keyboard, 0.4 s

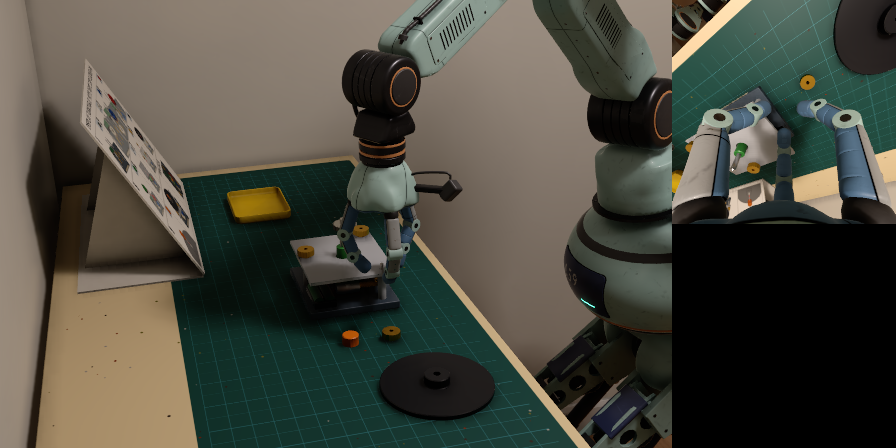R 48 531 1091, 0 100 1, -73 1 -68, 35, tips 0 -25 147, 22 13 147, -22 13 146. Base. Camera 621, -1 40 92, 100 3 0

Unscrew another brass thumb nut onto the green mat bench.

> a7 r21 w36 e45 j1 x1
